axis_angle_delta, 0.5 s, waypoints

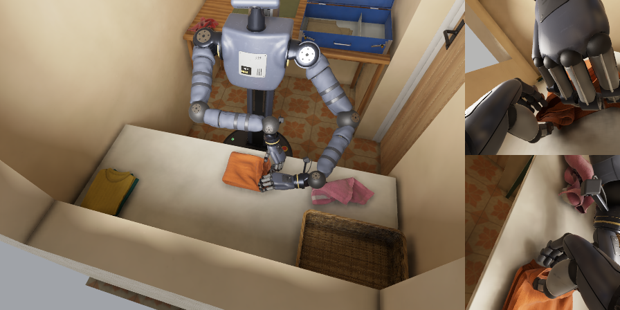R 421 157 40, 10 -39 -92, 33 88 -34, 28, tips 15 25 124, 21 68 125, 4 68 125, -12 69 122, -28 71 109. L 536 157 37, 12 -60 -79, -16 77 -62, 29, tips 15 -25 125, 21 -68 125, 4 -69 125, -13 -69 122, -28 -71 109. Base. Camera 1107 228 1110, -53 -20 -82, -27 96 -6

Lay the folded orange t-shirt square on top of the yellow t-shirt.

right position: -0.3 2.0 1.1; rotation: 0.85 -0.53 0.01 0.6; gripper: 2.8; thumb: 0.0 0.1 0.0; index: 0.0 -0.1 0.0; middle: 0.0 0.0 0.0; ring: 0.0 0.0 0.0; little: 0.0 0.0 0.0
left position: 0.2 3.4 0.8; gripper: 2.8; thumb: 0.0 0.0 0.0; index: 0.0 0.1 0.0; middle: 0.0 0.0 0.0; ring: 0.0 -0.1 0.0; little: 0.0 -0.1 0.0
base: 0.0 0.0 0.0
